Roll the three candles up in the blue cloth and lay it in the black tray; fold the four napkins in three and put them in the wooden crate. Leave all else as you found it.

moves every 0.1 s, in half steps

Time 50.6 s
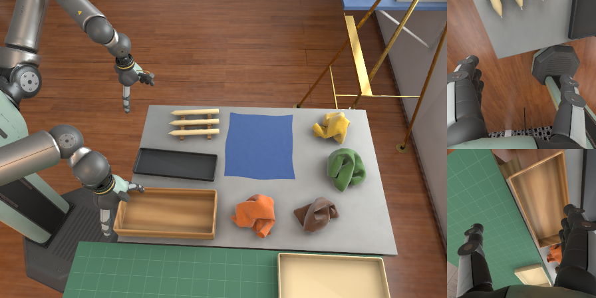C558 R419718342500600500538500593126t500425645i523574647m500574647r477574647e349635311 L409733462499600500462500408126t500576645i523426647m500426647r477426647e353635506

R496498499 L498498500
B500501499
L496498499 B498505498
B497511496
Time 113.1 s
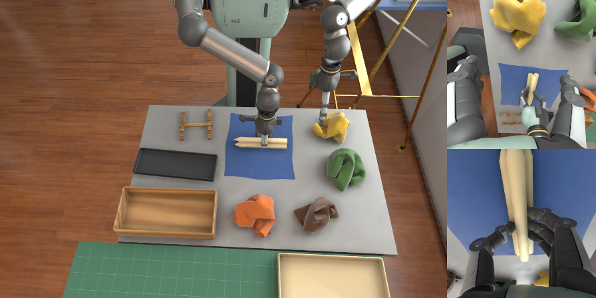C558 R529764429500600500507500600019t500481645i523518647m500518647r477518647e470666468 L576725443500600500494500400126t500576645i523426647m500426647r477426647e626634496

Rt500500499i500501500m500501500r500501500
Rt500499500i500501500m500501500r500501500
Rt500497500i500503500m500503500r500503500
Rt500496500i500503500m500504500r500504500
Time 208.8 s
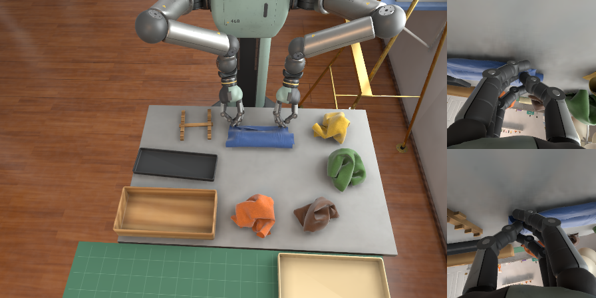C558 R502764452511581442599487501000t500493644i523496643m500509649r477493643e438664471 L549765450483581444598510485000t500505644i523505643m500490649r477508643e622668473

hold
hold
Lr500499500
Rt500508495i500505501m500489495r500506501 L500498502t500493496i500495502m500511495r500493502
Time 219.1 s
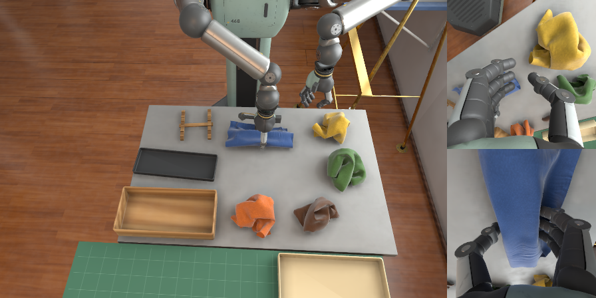C558 R529766434500600503507498600060t500458645i523535647m500536647r477535647e473659470 L575738452500600500580500440021t500520645i523482647m500482646r477482647e635648492

R498482500t500509499i500496499m500495499r500496499
R498480500i500495499r500495499
R498476500t500508500i500495500m500495500r500495500
R496472500t500506500i500495500m500495500r500495500
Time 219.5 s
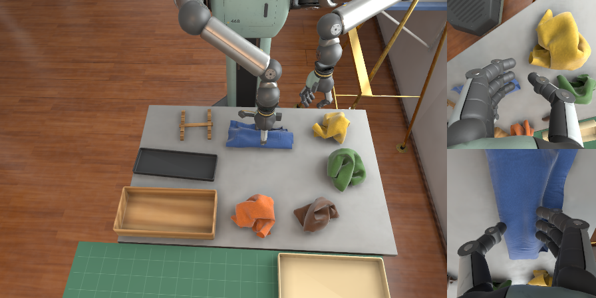C558 R529762433500600503507497600047t500466644i523531646m500531646r477531646e472657471 L575738452500600500580500440021t500520645i523482647m500482646r477482647e635648492

R494470498t500505500i500495500m500495500r500495500
R496470498t500499501i500500501m500500501r500500501
R498480500t500502501i500498501m500498501r500498501
Rt500505500i500495500m500495500r500495500
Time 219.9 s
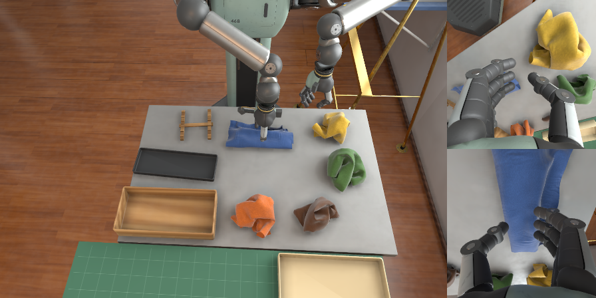C558 R528757433500600503507498600041t500469644i523528647m500528647r477528647e471654472 L575738452500600500580500440021t500520645i523482647m500482646r477482647e635648492

R498498502t500509501
Rt500510500i500494500m500494500r500494500
Rt500505500i500495500m500495500r500495500
Rt500504500i500495500m500495500r500495500
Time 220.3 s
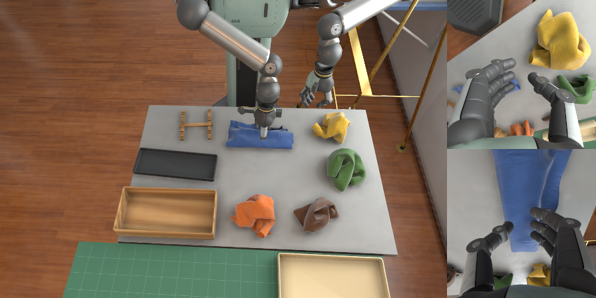C558 R528757433500600503507497600026t500478645i523521647m500521647r477521647e471654472 L575738452500600500580500440021t500520645i523482647m500482646r477482647e635648492

Rt500503499i500499499m500499499r500498499
Rt500502500i500499500m500499500r500499500
Rt500502500i500499500m500499500r500499500
Rt500504499i500497500m500497500r500498500
Rt500501500i500501500m500501500r500501500
Rt500498500i500501500m500501500r500501500
hold
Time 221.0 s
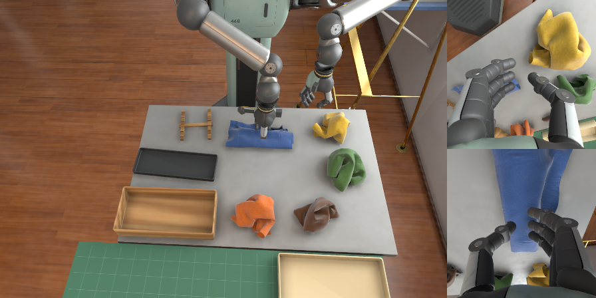C558 R528757433500600503507497600021t500481644i523519646m500519646r477519646e471654472 L575738452500600500580500440021t500520645i523482647m500482646r477482647e635648492

hold
Rt500496500i500503500m500503500r500503500
R498500504
hold
hold
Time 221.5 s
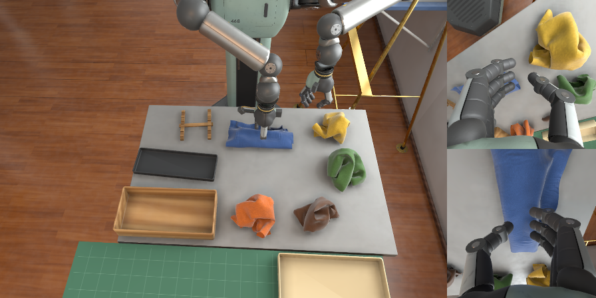C558 R528757433500600503507497600028t500477645i523522646m500522646r477522646e471654472 L575738452500600500580500440021t500520645i523482647m500482646r477482647e635648492

Rt500496500i500503500m500503500r500503500
R500498502i500503500m500503500r500503500
hold
Rt500499500i500501500r500501500
Rt500497500i500504500m500504500r500504500
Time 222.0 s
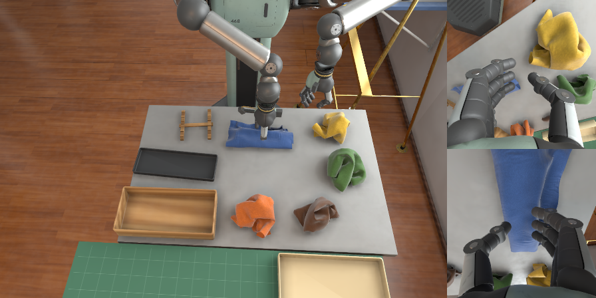C558 R528757433500600503507497600034t500473645i523525646m500525646r477525647e472654472 L575738452500600500580500440021t500520645i523482647m500482646r477482647e635648492

R498500504t500499500i500501500m500501500r500501500
Rt500496500i500504500m500504500r500504500
Rt500498500i500501500m500501500r500501500
R498500502t500496500i500504500m500504500r500504500
R500500504i500502500m500502500r500502500
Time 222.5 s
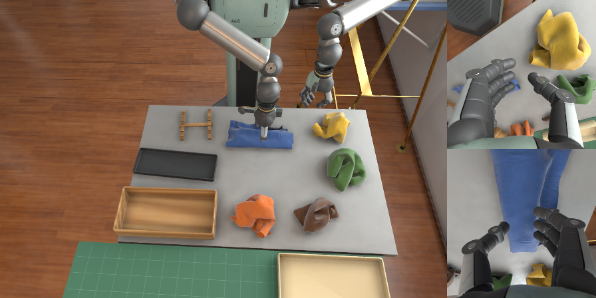C558 R528757433500600503507497600040t500470645i523528647m500528647r477528647e471654472 L575738452500600500580500440021t500520645i523482647m500482646r477482647e635648492

Rt500496500i500504500m500504500r500504500
Rt500498500i500501500m500501500r500501500
R498500502t500497500i500503500m500503500r500503500
R498500504t500494500i500506500m500506500r500506500
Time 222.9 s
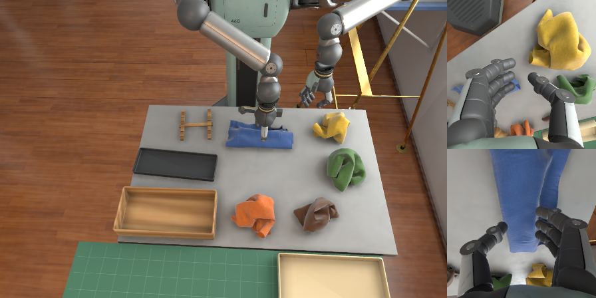C558 R529757434500600503507497600046t500467645i523531647m500531647r477531647e472654472 L575738452500600500580500440021t500520645i523482647m500482646r477482647e635648492

Rt500491500i500509500m500509500r500509500
Rt500491500i500509500m500509500r500509500
hold
Ri500503500m500503500r500503500
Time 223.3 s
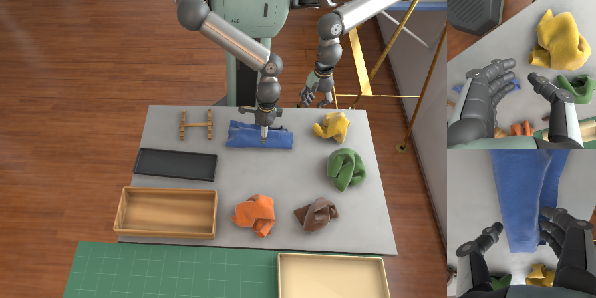C558 R529758434500600503507497600064t500459645i523540647m500540647r477540647e471654472 L575738452500600500580500440021t500520645i523482647m500482646r477482647e635648492

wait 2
Rt500496500i500503500m500503500r500503500
R498500502500500498500t500499500i500501500m500501500r500501500
R500504502t500497500i500503500m500503500r500503500
R500508504t500499500i500501500m500501500r500501500
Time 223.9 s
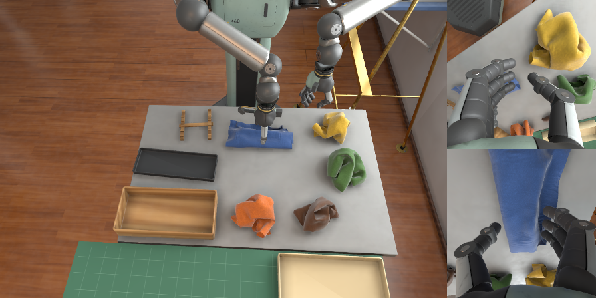C558 R529758434500600503507497600069t500456645i523543647m500543647r477543647e471655472 L575738452500600500580500440021t500520645i523482647m500482646r477482647e635648492

R498512504t500496500i500504500m500504500r500504500
R498516502t500498500i500501500m500501500r500501500
R498518502t500497500i500503500m500503500r500503500
R498518502t500494500i500506500m500506500r500506500
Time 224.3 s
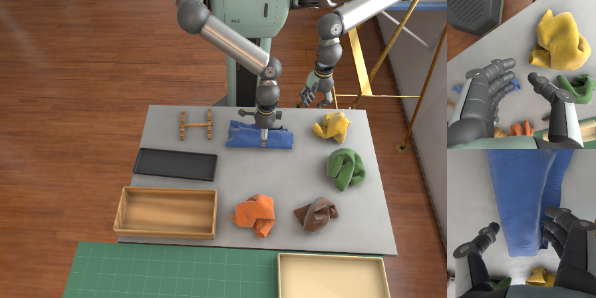C558 R529762434500600503507497600074t500453645i523545647m500545647r477545647e471657471 L575738452500600500580500440021t500520645i523482647m500482646r477482647e635648492

R498520502t500493500i500507500m500507500r500507500
R498520502
R498520502
R498518502
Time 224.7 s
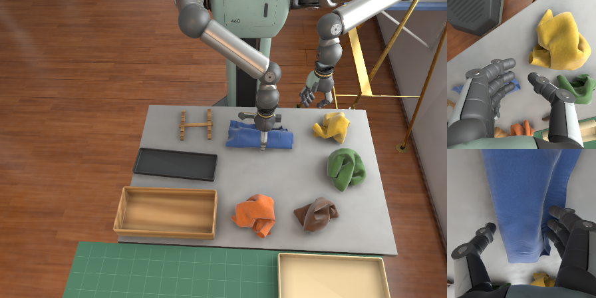C558 R529766434500600503507497600087t500447645i523551647m500551647r477551647e472660470 L575738452500600500580500440021t500520645i523482647m500482646r477482647e635648492

R498514502
R498510502
hold
R498500502
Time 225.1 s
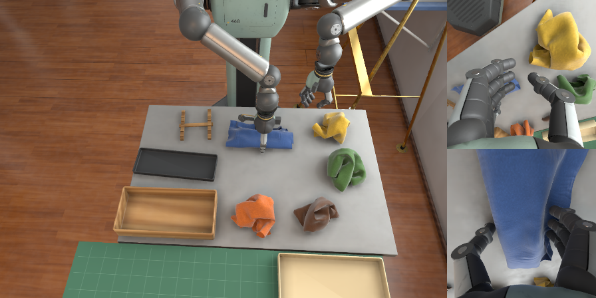C558 R529769434500600503507497600087t500447645i523551647m500552647r477551647e472662470 L575738452500600500580500440021t500520645i523482647m500482646r477482647e635648492

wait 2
Rt500506500i500498500m500498500r500498500
Rt500509500i500495500m500495500r500495500
Rt500512500i500491500m500491500r500491500
Rt500509500i500489500m500489500r500489500
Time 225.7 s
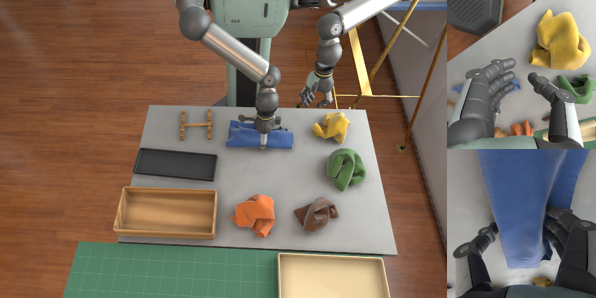C558 R529769434500600503507497600076t500454645i523547647m500547647r477547647e472662470 L575738452500600500580500440021t500520645i523482647m500482646r477482647e635648492

R498500502i500489500m500488500r500489500
Rt500504500i500489500m500488500r500488500
Rt500505500i500488500m500488500r500488500
Rt500504500i500488500m500488500r500488500
